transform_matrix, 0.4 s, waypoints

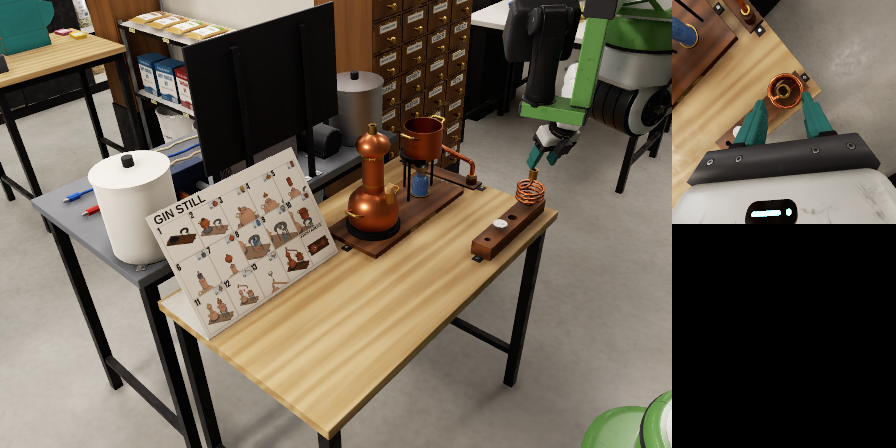R 509 -342 187, 31 -29 -90, -69 -73 0, 49. Base. Camera 278 1081 921, 43 -71 -56, -87 -50 -4
matrix: 0.656 -0.688 0.310 0.509 -0.622 -0.726 -0.293 -0.342 0.427 0.000 -0.904 0.187; gripper: 0.049
base: 0.000 0.000 0.000

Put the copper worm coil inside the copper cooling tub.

matrix: 0.659 -0.685 0.311 0.518 -0.620 -0.729 -0.292 -0.350 0.426 0.000 -0.905 0.162; gripper: 0.046
